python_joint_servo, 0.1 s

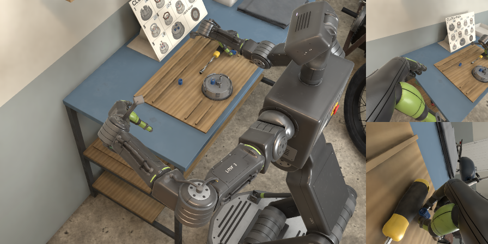R joints 46 17 -10 43 -27 -106 62, 485 -456 24, -53 -7 -85, 11 -99 1, 5, tips 15 33 124, 15 61 126, 6 44 71, -10 40 63, -21 39 57. L joints -16 104 19 101 146 -55 -5, 424 306 358, -21 -61 -77, -94 33 -1, 96, tips 15 12 123, 21 -106 124, 4 -106 125, -13 -107 122, -28 -104 102. Torso joints 465. Base. Camera -167 980 1434, 34 -53 -78, -84 -55 1
right.servo_j([0.799, 0.290, -0.170, 0.749, -0.464, -1.842, 1.074])
right.gripper.move(0.005)
right.move_thumb(0.015, 0.033, 0.124)
right.move_index(0.015, 0.061, 0.126)
right.move_middle(0.006, 0.044, 0.071)
right.move_ring(-0.010, 0.040, 0.063)
right.move_little(-0.021, 0.039, 0.057)
left.servo_j([-0.280, 1.809, 0.326, 1.763, 2.547, -0.964, -0.083])
left.gripper.move(0.096)
left.move_thumb(0.015, 0.012, 0.123)
left.move_index(0.021, -0.106, 0.124)
left.move_middle(0.004, -0.106, 0.125)
left.move_ring(-0.013, -0.107, 0.122)
left.move_little(-0.028, -0.104, 0.102)
torso.move(0.465)
base.move(0.000, 0.000, 0.000)

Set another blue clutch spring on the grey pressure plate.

right.servo_j([0.784, 0.297, -0.166, 0.803, -0.458, -1.876, 1.051])
right.gripper.move(0.000)
right.move_thumb(0.015, 0.041, 0.121)
right.move_index(0.017, 0.049, 0.122)
right.move_middle(0.006, 0.044, 0.068)
right.move_ring(-0.010, 0.040, 0.060)
right.move_little(-0.020, 0.040, 0.055)
left.servo_j([-0.277, 1.807, 0.325, 1.765, 2.545, -0.965, -0.081])
